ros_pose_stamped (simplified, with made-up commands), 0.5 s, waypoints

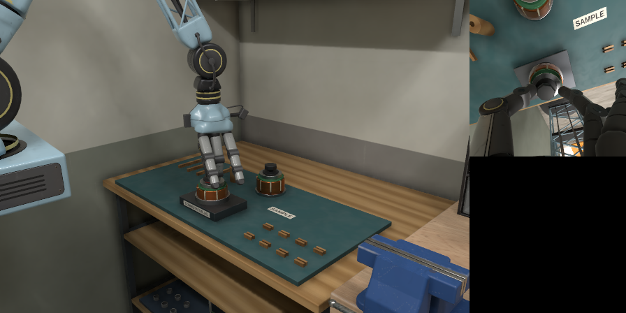R 565 13 118, 0 -1 -100, -33 -94 1, 41, tips 0 -34 175, 30 123 158, 0 31 178, -30 124 158. Camera -25 -826 497, 59 74 -32, 78 -63 -3
pose: {position: {x: 0.5646, y: 0.0128, z: 0.1178}, orientation: {x: 0.986, y: -0.167, z: 0.001, w: 0.007}}
gripper: {position: 0.0414}
thumb: {thumb_x: 0.0000, thumb_y: -0.0338, thumb_z: 0.1753}
index: {index_x: 0.0303, index_y: 0.1230, index_z: 0.1581}
middle: {middle_x: 0.0000, middle_y: 0.0309, middle_z: 0.1778}
ring: {ring_x: -0.0303, ring_y: 0.1236, ring_z: 0.1578}

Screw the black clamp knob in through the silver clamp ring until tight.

pose: {position: {x: 0.5653, y: 0.0139, z: 0.1184}, orientation: {x: 0.921, y: 0.389, z: 0.001, w: 0.000}}
thumb: {thumb_x: 0.0000, thumb_y: -0.0338, thumb_z: 0.1763}
index: {index_x: 0.0303, index_y: 0.1238, index_z: 0.1572}
middle: {middle_x: 0.0000, middle_y: 0.0305, middle_z: 0.1777}
ring: {ring_x: -0.0303, ring_y: 0.1245, ring_z: 0.1570}
